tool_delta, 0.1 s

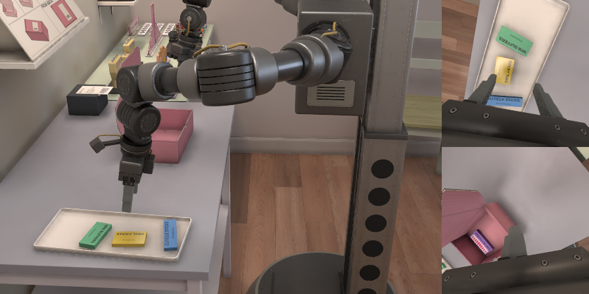R -147 648 1813, -25 96 -14, 56 26 79, 0. L -220 693 1151, -17 98 1, 3 -1 100, 71. Base. Camera 798, -1 44 90, 100 2 0

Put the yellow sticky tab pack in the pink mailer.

R500500500 L502472502500500498500
